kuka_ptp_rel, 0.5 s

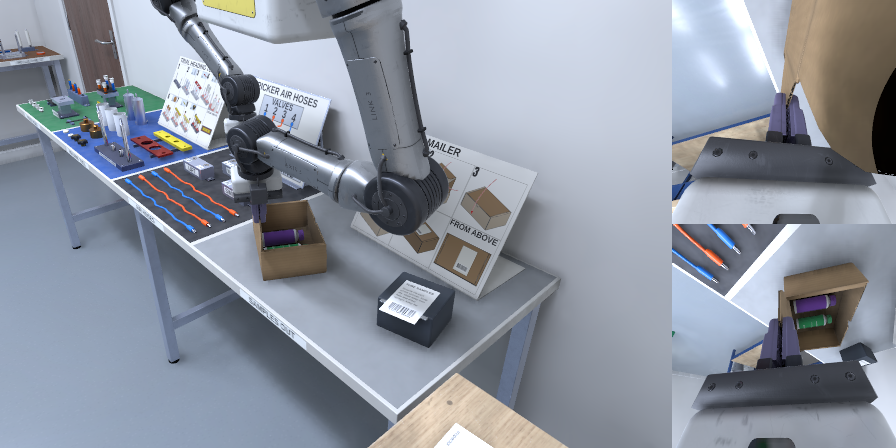R joints -19 72 -87 126 -28 -47 37, -55 -310 198, 6 16 -98, -93 36 0, 3. L joints -14 16 -71 118 -2 -90 -39, 51 -28 198, -6 -16 -99, -94 35 0, 2. Torso joints 676. Base. Camera 428 813 688, -49 -72 -49, -83 56 0

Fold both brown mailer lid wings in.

R: PTP_REL {A1 -3.11, A2 -0.98, A3 1.88, A4 -0.35, A5 -2.89, A6 -1.62, A7 9.29}
R: GRIP(0.4)
L: PTP_REL {A1 -3.57, A2 0.03, A3 1.73, A4 0.48, A5 -3.68, A6 1.72, A7 6.26}
L: GRIP(0.2)
